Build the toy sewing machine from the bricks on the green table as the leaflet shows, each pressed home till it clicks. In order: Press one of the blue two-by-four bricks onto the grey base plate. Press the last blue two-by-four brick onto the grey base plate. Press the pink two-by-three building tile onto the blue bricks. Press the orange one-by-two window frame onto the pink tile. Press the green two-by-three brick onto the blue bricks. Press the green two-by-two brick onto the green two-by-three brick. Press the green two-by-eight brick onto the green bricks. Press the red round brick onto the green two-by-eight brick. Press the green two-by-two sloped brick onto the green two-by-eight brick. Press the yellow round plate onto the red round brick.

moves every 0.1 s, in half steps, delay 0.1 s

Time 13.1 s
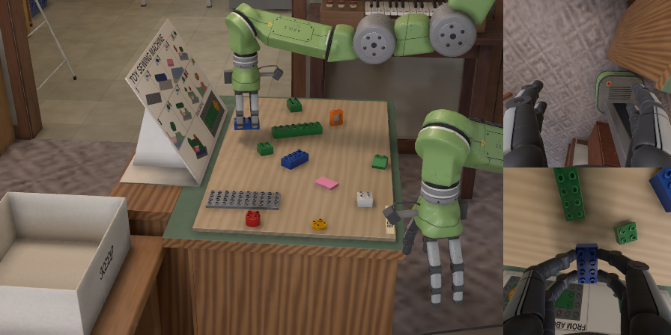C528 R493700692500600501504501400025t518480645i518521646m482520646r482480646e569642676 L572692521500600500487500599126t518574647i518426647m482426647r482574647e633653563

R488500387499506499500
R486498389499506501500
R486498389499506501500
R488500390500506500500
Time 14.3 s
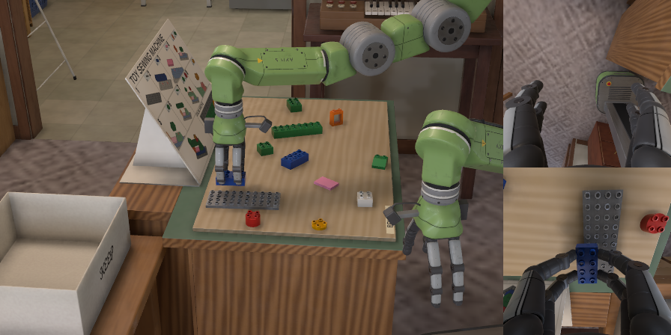C528 R485702622500600500490500401025t518480645i518521646m482520646r482480646e558635644 L572692521500600500487500599126t518574647i518426647m482426647r482574647e633653563

R501512487
hold
hold
hold
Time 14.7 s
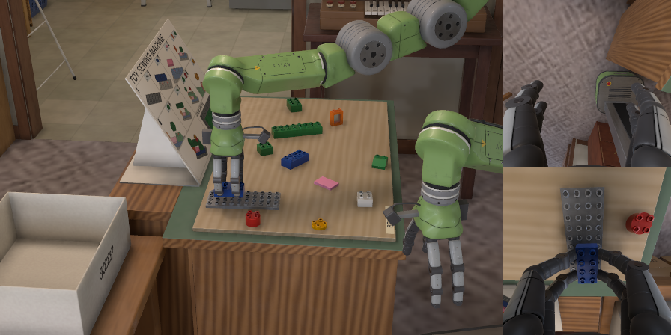C528 R484704619500600500490500401025t518480645i518521646m482520646r482480646e558635643 L572692521500600500487500599126t518574647i518426647m482426647r482574647e633653563

hold
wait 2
R503498505
hold
hold
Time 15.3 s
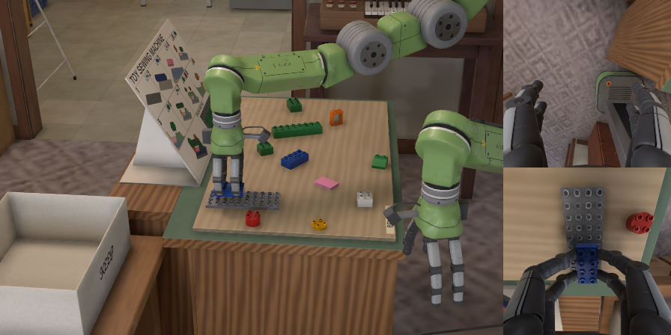C528 R484704619500600500490500401025t518480645i518521646m482520646r482480646e558635643 L572692521500600500487500599126t518574647i518426647m482426647r482574647e633653563

hold
R502504504
R500508506
R500512506
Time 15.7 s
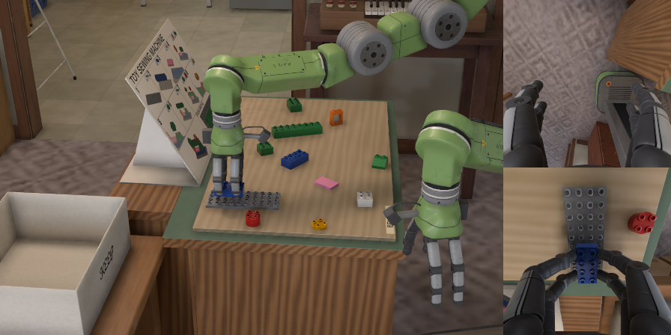C528 R484705620500600500490500401025t518480645i518521646m482520646r482480646e558635643 L572692521500600500487500599126t518574647i518426647m482426647r482574647e633653563

R502510504
R503508503
R503504500
R500502500
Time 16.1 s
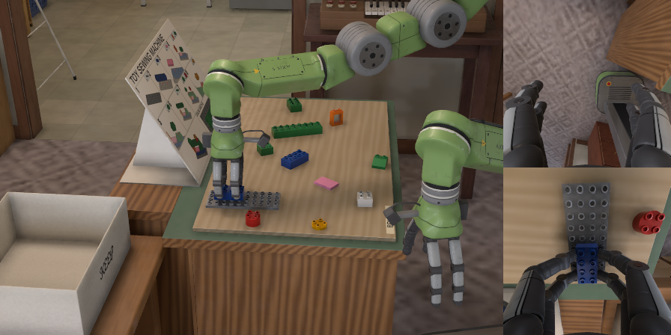C528 R484707620500600500490500401025t518480645i518521646m482520646r482480646e558636643 L572692521500600500487500599126t518574647i518426647m482426647r482574647e633653563

R500502500
R501500499
R504500498
R506500500
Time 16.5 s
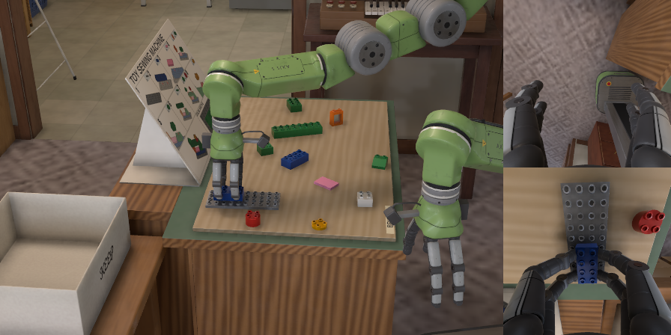C528 R484707620500600500490500401025t518480645i518521646m482520646r482480646e557635643 L572692521500600500487500599126t518574647i518426647m482426647r482574647e633653563

R506500502
R507500504
R506502505
R503502505
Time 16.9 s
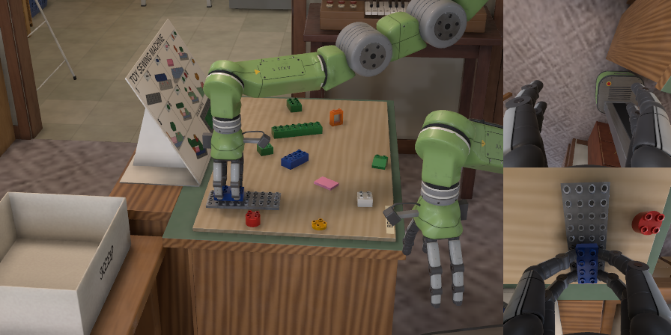C528 R484707620500600500490500400025t518480645i518521646m482521646r482480646e558636643 L572692521500600500487500599126t518574647i518426647m482426647r482574647e633653563

R500502506
R499502504
R497502503
R500504503
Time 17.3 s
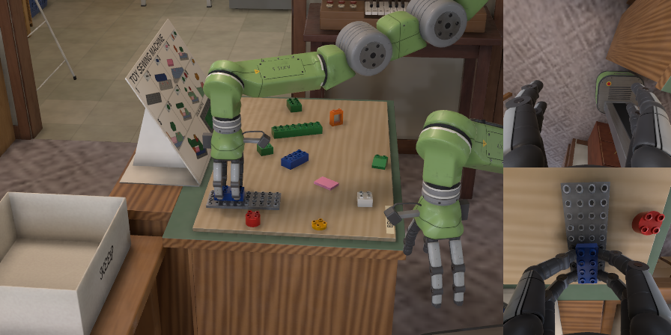C528 R484707620500600500490500401025t518480645i518521646m482521646r482480646e558636643 L573692521500600500487500599126t518574647i518426647m482426647r482574647e633653563

R501508501
R503514503
R503520503
R503526503
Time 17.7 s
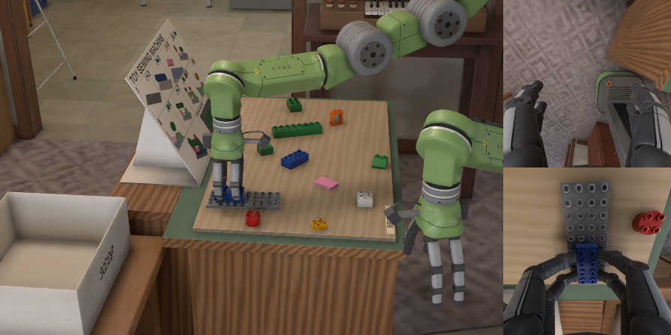C528 R484708620499600499490499401025t518480645i518520646m482520646r482480646e557635643 L573692521500600500487500599126t518574647i518426647m482426647r482574647e633653562

R503532503
R502530504501500499500
hold
hold
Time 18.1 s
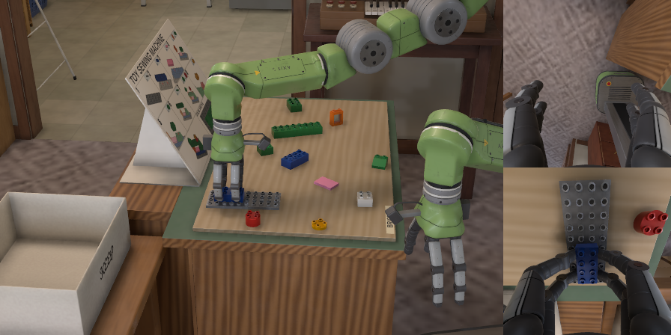C528 R484708620499600500490500401025t519480645i518520645m482520645r482480645e556635643 L573692521500600500487500599126t518574647i518426647m482426647r482574647e633653562

hold
R503512503t500514495i500478492m500478492r500522492
R503502503t500501500i500499500m500499500r500501500
R503500503t500499500i500501500m500501500r500499500
R503500503t500499500i500501500m500501500r500499500
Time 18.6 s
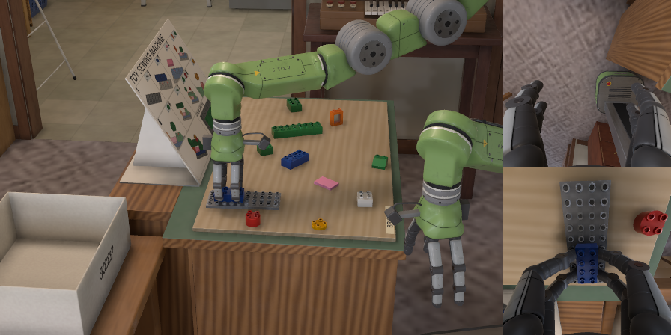C528 R484708620500600500490500400027t519478646i518522646m482522646r482478646e557635643 L572692521500600500487500599126t518574647i518426647m482426647r482574647e633653562

Rt500498500i500501500m500501500r500499500
Rt500498500i500502500m500502500r500498500
R503498503t500490500i500510500m500510500r500490500
R503486503i500511500m500511500
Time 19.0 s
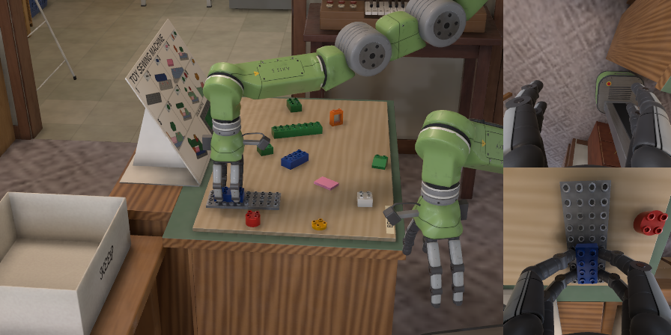C528 R484708620500600500490500400031t519476646i518524646m482523646r482477646e557636643 L572692521500600500487500599126t518574647i518426647m482426647r482574647e633653563

R503470505i500508500
R515452516500494500500t500498500m500503500
R530442532500486500500t500499501
R547452547500476500500
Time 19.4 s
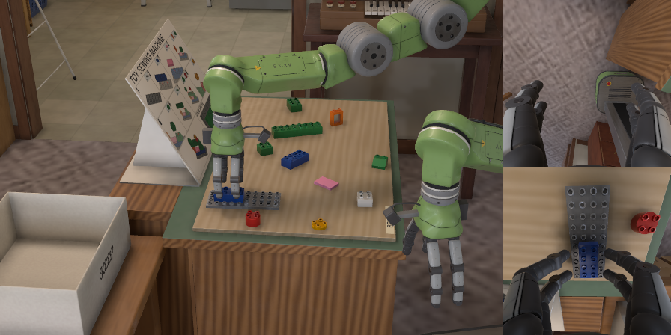C528 R485703621500600500491500400050t519467646i518533646m482533646r482467646e559636644 L572692521500600500487500599126t518574647i518426647m482426647r482574647e633653563

R553470555500466500500
R556488558501462499500
R555496559501460499500i500500501
R555500559501460499500
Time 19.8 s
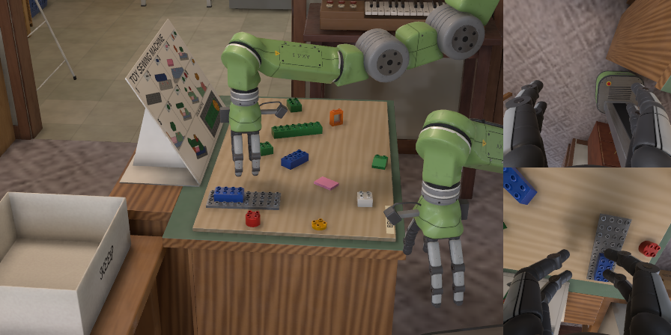C528 R494696632499600500512500401051t519467647i518533646m482533646r482467646e570643650 L573692521500600500487500599126t518574647i518426647m482426647r482574647e633653563

R555498559501460499500
R555498559501460499500
R555498559501460499500
R555500559500460497500
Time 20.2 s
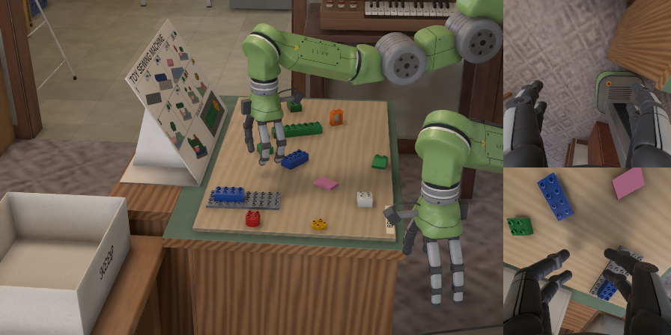C528 R505696643499600500539500408051t519467647i518533647m482533646r482467646e581647657 L572692521500600500487500599126t518574647i518426647m482426647r482574647e633653562

R555498559501462499500
R555502559501464499500
R555504559501468499500
R544510547501478499500
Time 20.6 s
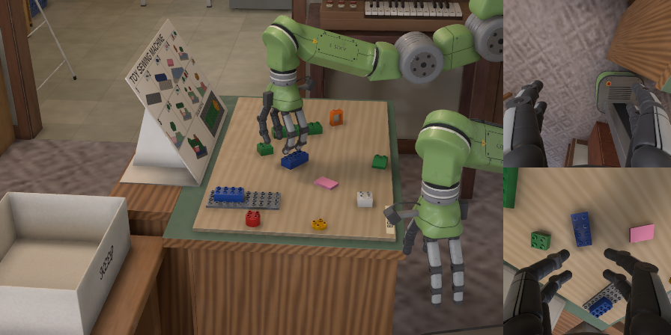C528 R516696655499600500563501422051t519467647i518533647m482533646r482467646e592649662 L572692521500600500487500599126t518574647i518426647m482426647r482574647e633653562

R530516532501490499500
R516514515
hold
hold
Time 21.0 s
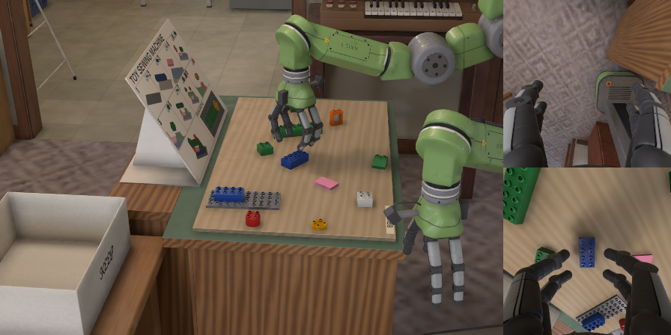C528 R523698663499600500570500429051t519467647i518533647m482533646r482467646e599650664 L572692521500600500487500599126t518574647i518426647m482426647r482574647e633653562

hold
hold
R501498501
R501502501
R500514500
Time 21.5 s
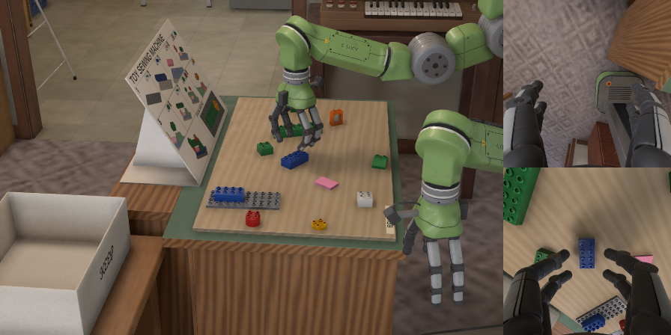C528 R523698663500600500570500429051t519467647i518533647m482533646r482467646e598650664 L572692521500600500487500599126t518574647i518426647m482426647r482574647e633653562

R500526500
R500538500
R501540501500502500500
R501534501
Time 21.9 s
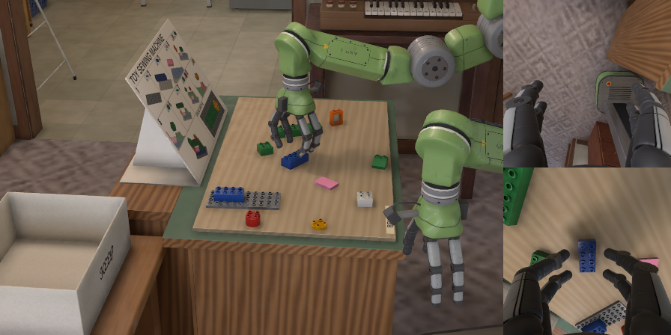C528 R522703663500600500570500429051t519467647i518533647m482533646r482467646e599652664 L572692521500600500487500599126t518574647i518426647m482426647r482574647e633653562

R501522501
hold
Re506482500
Re503480500 Le499502499
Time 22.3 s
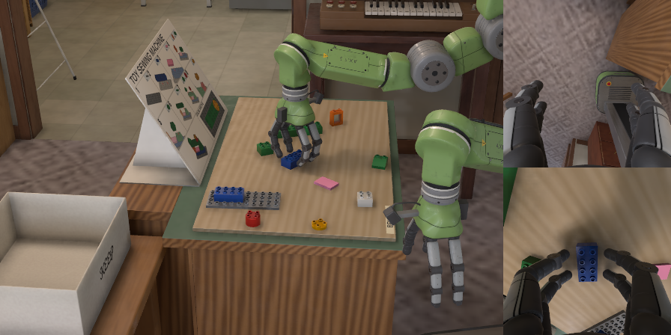C528 R522709663500600500569500428051t519467647i518533647m482533646r482467646e599655664 L572692521500600500487500599126t518574647i518426647m482426647r482574647e633653562

hold
hold
hold
hold
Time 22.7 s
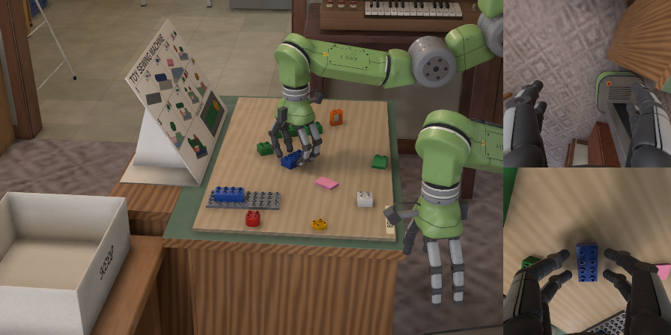C528 R522709663500600500569500428051t519467647i518533647m482533646r482467646e599652664 L572692521500600500487500599126t518574647i518426647m482426647r482574647e633653562

hold
R501498499
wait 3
R500502500t500505500i500495500m500496501r500504501
Rt500510500i500489500m500491501r500509501
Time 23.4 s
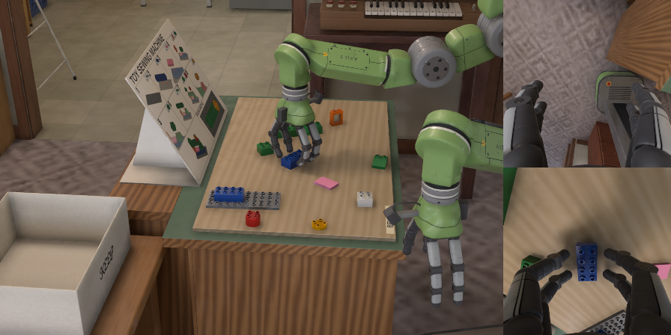C528 R522709662500600500569500428049t519468647i518533647m482532646r482468646e599652664 L572692521500600500487500599126t518574647i518426647m482426647r482574647e633653562

R503502500t500512500i500487500m500488501r500511501
R503500500t500511500i500489500m500488500r500512500
Rt500508497i500488496m500488496r500512496
Rt500517493i500475489m500476490r500524490
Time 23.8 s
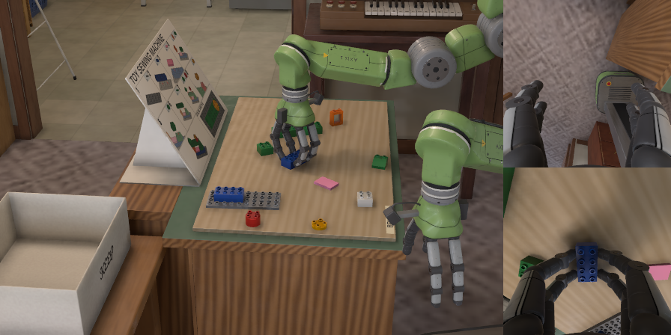C528 R522709662500600500569500428028t519478647i518522647m482522647r482478647e599652664 L572692521500600500487500599126t518574647i518426647m482426647r482574647e633653562

Rt500524489i500466482m500467483r500533483
Rt500525489i500466483m500467484r500533484
R501496501t500527487i500463480m500464481r500536481
R501484499
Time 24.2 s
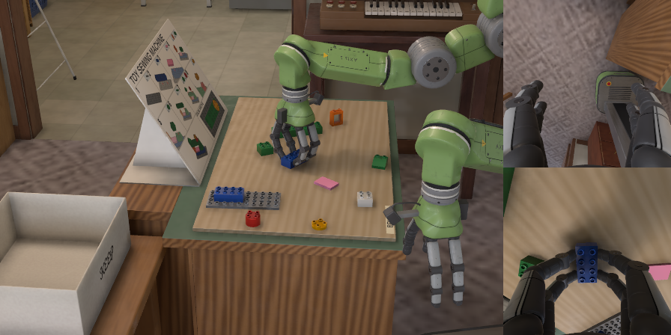C528 R522709662500600500569500428025t519479646i518520646m482520646r482479646e599652664 L572692521500600500487500599126t518574647i518426647m482426647r482574647e633653562

R500470494500502500500
R492458479500510500500r500536481
R482456463500520500500
R474466451500530500500
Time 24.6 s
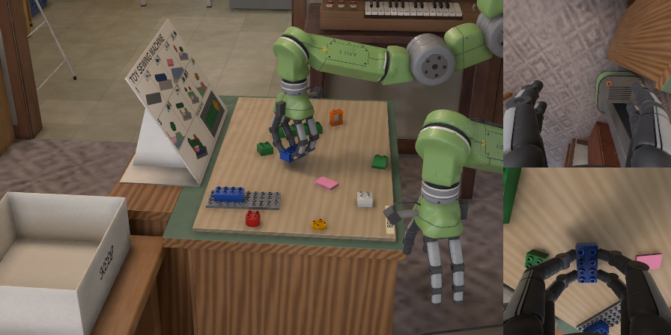C528 R521703660500600500566500425025t519480646i518521646m482520646r482479646e598650663 L572692521500600500487500599126t518574647i518426647m482426647r482574647e633653562

R473480444500536500500i500462479m500463480
R472490441500538500500
R472492441499536501500
R472494441499536501500
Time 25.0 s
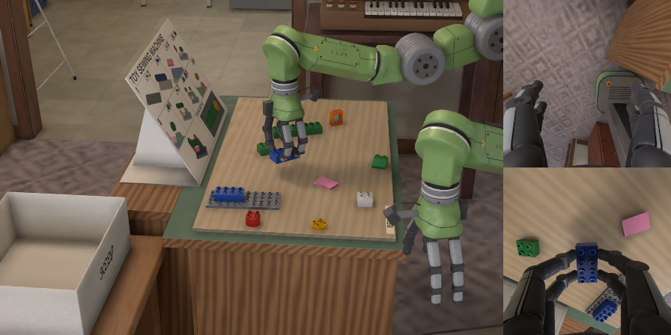C528 R514699646500600501543501409025t519480646i518520646m482520646r482479646e589649658 L572692521500600500487500599126t518574647i518426647m482426647r482574647e633653562

R471494442499536501500
R471496442499538501500
R473494444499538501500
R472494441499538501500
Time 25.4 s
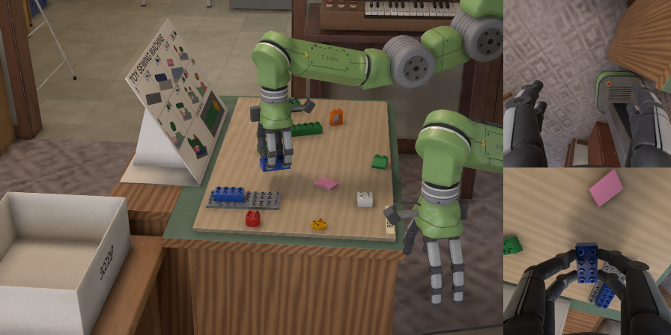C528 R509698636500600501520501402025t519480646i518521646m482520646r482479646e584648655 L572692521500600500487500599126t518574647i518426647m482426647r482574647e633653562

R472494441499536501500
R471498439500534500500
R473502444500528500500
R479510457499518501500
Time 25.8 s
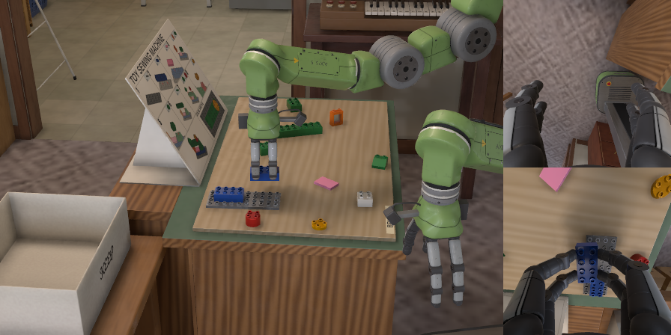C528 R503698623501600501495501400025t519480646i518520646m482520646r482479646e576646648 L572692521500600500487500599126t518574647i518426647m482426647r482574647e633653562

R489516474
R497512489499502501500
hold
hold
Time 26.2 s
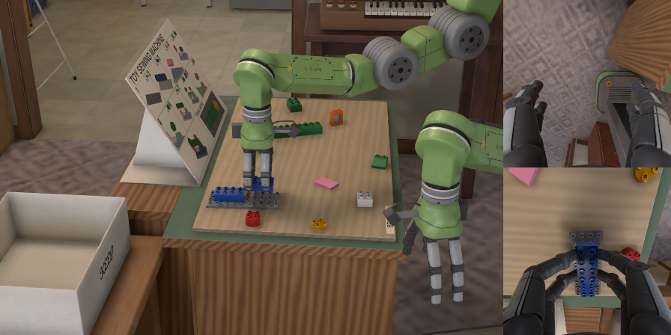C528 R500701618500600501490501401025t519480646i518520646m482520646r482479646e572645645 L572692521500600500487500599126t518574647i518426647m482426647r482574647e633653562

R500498503499500501500
hold
R501498501
hold
R503502503
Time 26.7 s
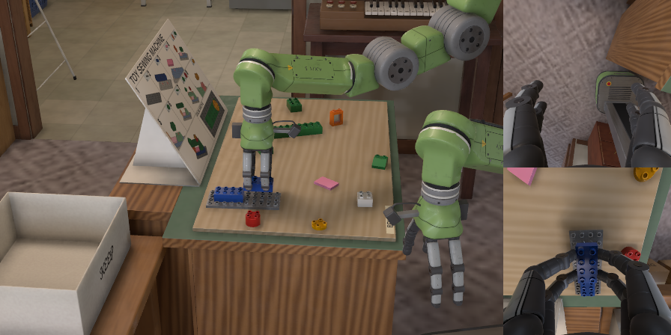C528 R500701618500600500490500401025t519480646i518520646m482520646r482479646e572645645 L572692521500600500487500599126t518574647i518426647m482426647r482574647e633653562

R503508503
R503514503
R501516501
R500516503
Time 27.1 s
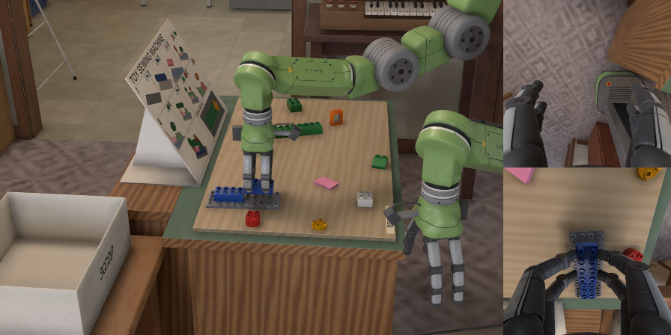C528 R500703618500600500490500401025t519480646i518520646m482520646r482479646e573646645 L572692521500600500487500599126t518574647i518426647m482426647r482574647e633653562

R500516503
R500512500500500500500
R501510501
R501506501
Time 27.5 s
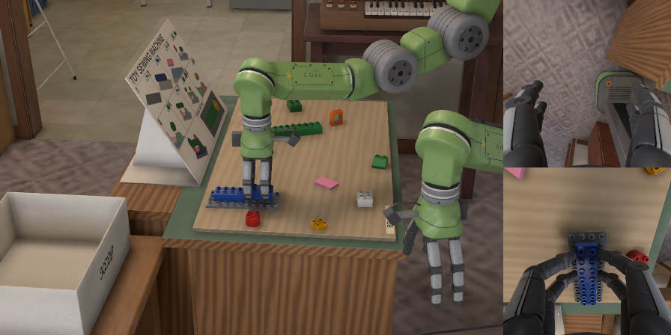C528 R500706618500600500490500401025t519480646i518520646m482520646r482479646e572647645 L572692521500600500487500599126t518574647i518426647m482426647r482574647e633653562

R501506501
R500502500
hold
R501500499
hold
